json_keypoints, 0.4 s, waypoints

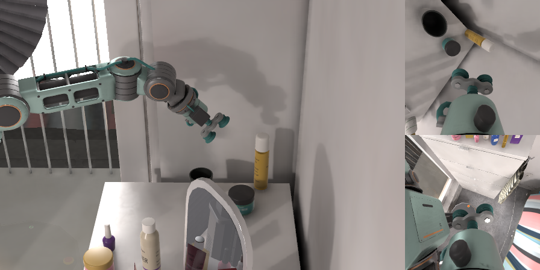R 377 -77 239, 9 56 -82, 99 -17 -1, 40. L 452 807 232, 38 55 -74, 21 73 65, 40. Camera 1395 -118 1091, -61 57 -55, 69 73 -1
{"right": {"points": [366.2, -144.3, 338.2, 347.1, -71.9, 239.7, 406.3, -82.1, 239.1]}, "left": {"points": [406.4, 741.0, 320.9, 458.7, 829.1, 251.6, 446.3, 785.3, 212.5]}}

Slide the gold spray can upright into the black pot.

{"right": {"points": [366.8, -145.1, 338.0, 347.7, -72.7, 239.5, 406.8, -82.9, 238.8]}, "left": {"points": [410.6, 776.7, 304.3, 444.0, 870.4, 230.8, 466.1, 821.8, 203.4]}}
